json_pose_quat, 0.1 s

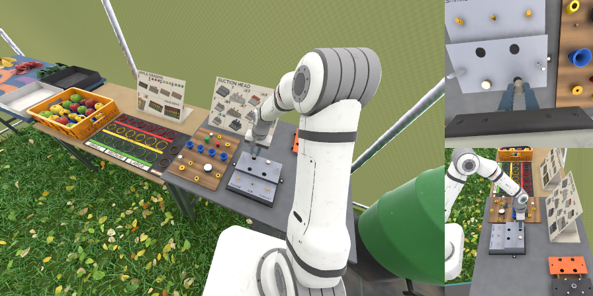R 523 165 107, 0 0 -100, 12 99 0, 19. Base. Camera -3 172 737, 62 19 -76, 29 -96 0
{"arm": {"position": [0.523, 0.165, 0.107], "rotation": [0.001, -0.061, -0.998, 0.000], "gripper": 0.019}, "base": [0.000, 0.000, 0.000]}

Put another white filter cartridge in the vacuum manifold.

{"arm": {"position": [0.522, 0.162, 0.102], "rotation": [0.002, -0.062, -0.998, 0.001], "gripper": 0.000}}
